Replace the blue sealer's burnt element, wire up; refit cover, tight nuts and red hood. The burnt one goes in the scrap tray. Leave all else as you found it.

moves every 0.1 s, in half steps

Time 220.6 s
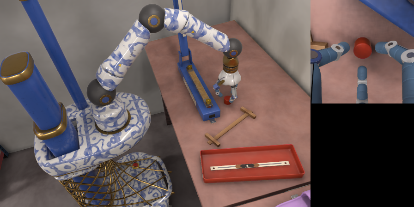C545 R551708459500600500479500598048t500468647i528516647m473516646e481604459

R499536501
R500528500
R499514499
hold
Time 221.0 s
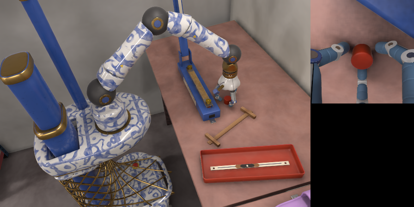C545 R550715459500600500479500598048t500468647i528516647m473516646e483607460

hold
hold
Rt500503500i497498500m502499501
Rt500506500i495497500m504498501
Ri495497500m504498500
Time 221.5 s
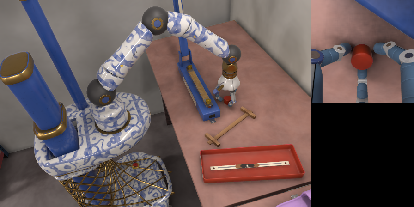C545 R550714459500600500479500598041t500472647i524514647m475515647e482607460

Rt500506500i495497500m505497500
Rt500506500i495497500m505497500
Rt500506500i495497500m505497500
Rt500503500i495497500m502499500
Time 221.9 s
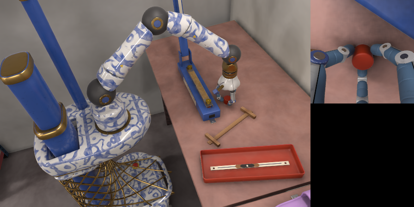C545 R550714459500600500479500598031t500478647i520512648m479513647e482607460

Rt500513494i484490492m516490492
Rt500525486i470482479m531482479
Rt500534478i461477466m540477466
Rt500532479i462478467
